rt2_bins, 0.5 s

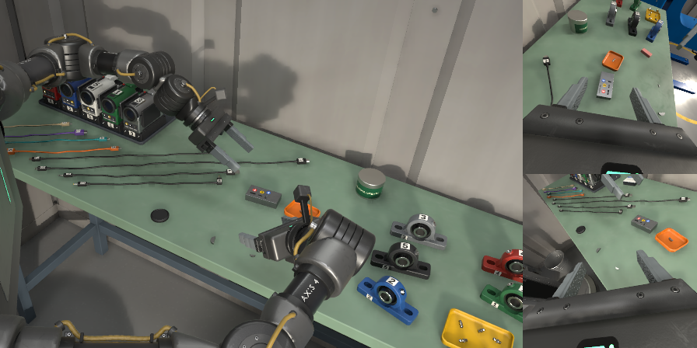R 580 38 980, -23 81 -54, 96 27 -1, 90. L 597 293 972, 65 -51 -56, -61 -79 1, 75. Camera 304 -670 1728, 26 73 -62, 96 -29 7

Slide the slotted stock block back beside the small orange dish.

1 128 128 128 128 128 128 47 128 128 128 128 128 128 81
